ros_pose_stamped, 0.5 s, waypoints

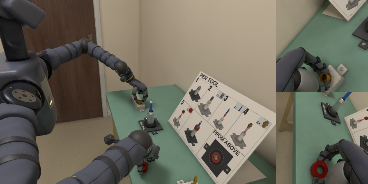R 430 -276 19, 0 0 -100, 56 83 0, 34, tips 15 21 124, 24 70 125, 6 70 125, -10 40 64, -21 40 58. L 564 163 47, 0 0 -100, -95 31 0, 13, tips 15 -31 125, 24 -58 127, 6 -60 126, -10 -40 64, -21 -39 58. Base. Camera 252 -759 564, 28 86 -43, 95 -31 1
right_pose: {position: {x: 0.4299, y: -0.2756, z: 0.0191}, orientation: {x: -0.296, y: -0.955, z: -0.001, w: 0.001}}
right_gripper: {position: 0.0338}
right_thumb: {thumb_x: 0.0151, thumb_y: 0.0208, thumb_z: 0.1240}
right_index: {index_x: 0.0238, index_y: 0.0695, index_z: 0.1250}
right_middle: {middle_x: 0.0059, middle_y: 0.0697, middle_z: 0.1248}
right_ring: {ring_x: -0.0099, ring_y: 0.0404, ring_z: 0.0639}
right_little: {little_x: -0.0211, little_y: 0.0396, little_z: 0.0577}
left_pose: {position: {x: 0.5642, y: 0.1631, z: 0.0470}, orientation: {x: -0.588, y: 0.809, z: 0.001, w: 0.000}}
left_gripper: {position: 0.0131}
left_thumb: {thumb_x: 0.0146, thumb_y: -0.0312, thumb_z: 0.1248}
left_index: {index_x: 0.0244, index_y: -0.0585, index_z: 0.1266}
left_middle: {middle_x: 0.0064, middle_y: -0.0601, middle_z: 0.1256}
left_ring: {ring_x: -0.0096, ring_y: -0.0402, ring_z: 0.0639}
left_little: {little_x: -0.0211, little_y: -0.0394, little_z: 0.0580}
base: {forward: 0.0000, left: 0.0000, turn_left: 0.000}

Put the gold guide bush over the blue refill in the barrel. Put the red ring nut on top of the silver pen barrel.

right_pose: {position: {x: 0.4315, y: -0.2752, z: 0.0937}, orientation: {x: -0.182, y: -0.983, z: 0.000, w: 0.000}}
right_gripper: {position: 0.0188}
right_thumb: {thumb_x: 0.0163, thumb_y: 0.0327, thumb_z: 0.1215}
right_index: {index_x: 0.0230, index_y: 0.0635, index_z: 0.1237}
right_middle: {middle_x: 0.0059, middle_y: 0.0646, middle_z: 0.1241}
right_ring: {ring_x: -0.0098, ring_y: 0.0402, ring_z: 0.0592}
right_little: {little_x: -0.0210, little_y: 0.0400, little_z: 0.0541}
left_pose: {position: {x: 0.5641, y: 0.1455, z: 0.1316}, orientation: {x: -0.588, y: 0.809, z: 0.001, w: 0.001}}
left_gripper: {position: 0.0000}
left_thumb: {thumb_x: 0.0163, thumb_y: -0.0429, thumb_z: 0.1218}
left_index: {index_x: 0.0224, index_y: -0.0505, index_z: 0.1236}
left_middle: {middle_x: 0.0056, middle_y: -0.0546, middle_z: 0.1233}
left_ring: {ring_x: -0.0095, ring_y: -0.0402, ring_z: 0.0582}
left_little: {little_x: -0.0210, little_y: -0.0406, little_z: 0.0539}
base: {forward: 0.0000, left: 0.0000, turn_left: 0.001}
